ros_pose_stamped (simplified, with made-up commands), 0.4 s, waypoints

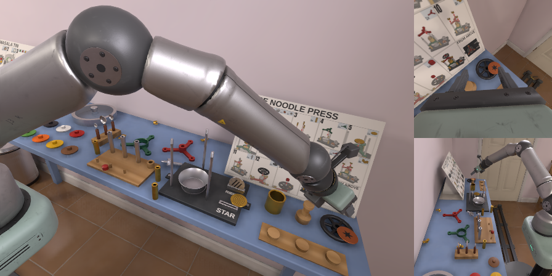R 440 -694 114, 51 -50 -70, -64 -77 9, 69. Base. Camera -41 -518 490, 80 31 -51, 41 -91 9
pose: {position: {x: 0.4404, y: -0.6938, z: 0.1141}, orientation: {x: 0.872, y: -0.298, z: 0.348, w: 0.169}}
gripper: {position: 0.0688}
base: {forward: 0.0000, left: 0.0000, turn_left: 0.000}

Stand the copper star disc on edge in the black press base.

pose: {position: {x: 0.4449, y: -0.7631, z: 0.0589}, orientation: {x: 0.820, y: -0.343, z: 0.424, w: 0.172}}
gripper: {position: 0.0682}
